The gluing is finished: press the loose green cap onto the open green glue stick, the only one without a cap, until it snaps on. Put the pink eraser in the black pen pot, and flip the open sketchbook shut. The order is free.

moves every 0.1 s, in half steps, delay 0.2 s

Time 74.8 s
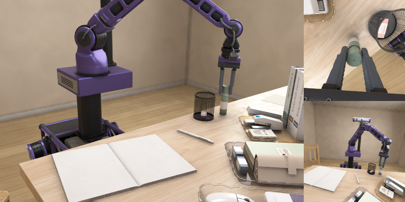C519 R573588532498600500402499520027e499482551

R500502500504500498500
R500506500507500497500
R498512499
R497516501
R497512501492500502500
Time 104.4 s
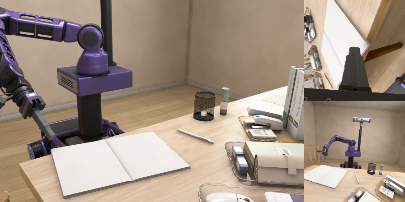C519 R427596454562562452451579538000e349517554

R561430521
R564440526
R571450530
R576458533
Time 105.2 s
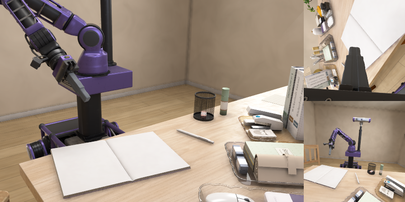C519 R455572464562562452451578538000e367484549

R581512534
R571516530500500500525e572462456
R552506523e554472473
R532494514500500500540e534480492
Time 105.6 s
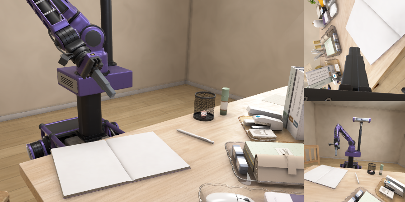C519 R473573472563562453451579538000e384473540

R520484506500498500540e519486503
R514482500500498500532e511490509
R507480497
R501482498
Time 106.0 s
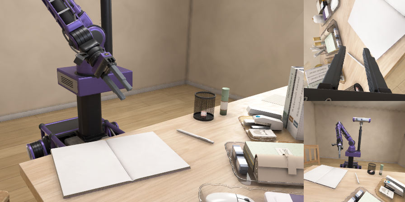C519 R480571474563562453451579537057e389469540

R500490500
hold
hold
hold
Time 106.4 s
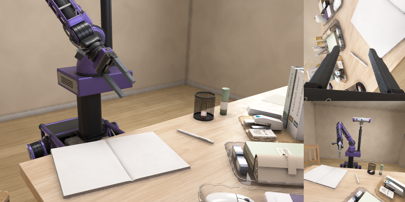C519 R480568474563562453451579537060e389469542

R478508493500500500495
R454520486500500500485
R431532478
R418540475500500500490
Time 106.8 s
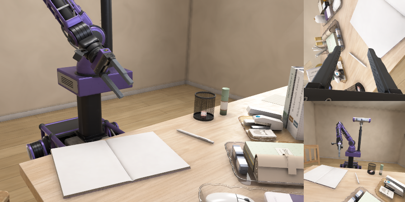C519 R474571472563562453451579537045e384472542

R408542473
R407542474500498500490
R407544474
R408544473500500500489
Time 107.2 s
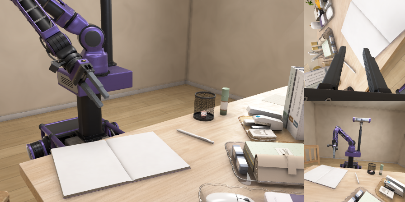C519 R454580467564562453451579537025e365489546

R408544473499500502500e441590538
R408544473499498502493e451588537
R409544474
R410546477500500500495
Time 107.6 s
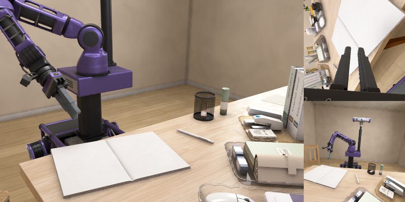C519 R437589462564561454450579536005e351510555

R422558484
R438570495
R463562502
R480548506
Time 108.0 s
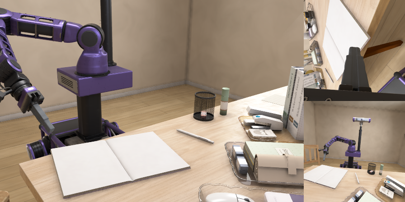C519 R420601458564561454450579536000e346528561

R492526504
hold
hold
hold
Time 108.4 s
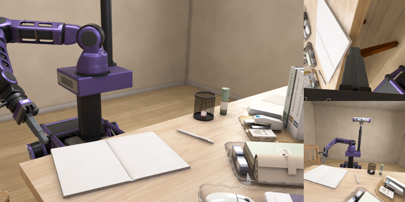C519 R418608459564561454450579536000e345533562

hold
R507522497
R513544492
R524538485500498500500
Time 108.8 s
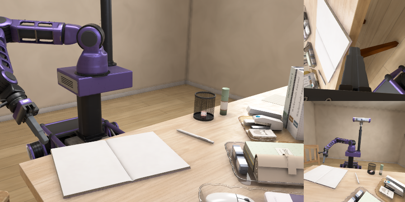C519 R419611459564561454450579536000e345534561

R530520479
R534508477
R532500478
R520480484
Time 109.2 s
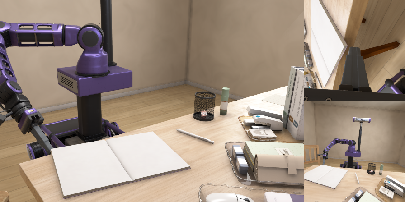C519 R424615455564561454450579535000e346537553

R511460491
R512446493
R518438495
R526426498
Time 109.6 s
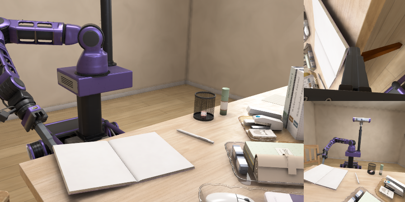C519 R428606452564562454450579536000e348530550

R535420502
R545420508
R552422515
R559430522
